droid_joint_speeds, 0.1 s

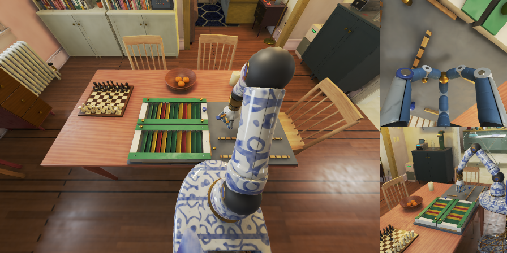R joints 4 32 -8 114 8 33 -16, 473 -76 96, 0 0 -100, 100 -1 0, 12, tips 0 -14 132, 13 7 132, -12 7 132. Torso joints 522. Base. Head 0 57. Camera 10 151 782, 54 0 -84, 0 -100 0

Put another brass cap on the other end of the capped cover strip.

[-0.52, -0.09, 0.01, 0.13, -0.01, -0.04, 0.54, 1.00, 0.000, 0.000, 0.000, 0.000, 0.000, 0.000, 0.000, 0.000, 0.000, 0.000, 0.000, 0.000, 0.00, 0.00, 0.00]
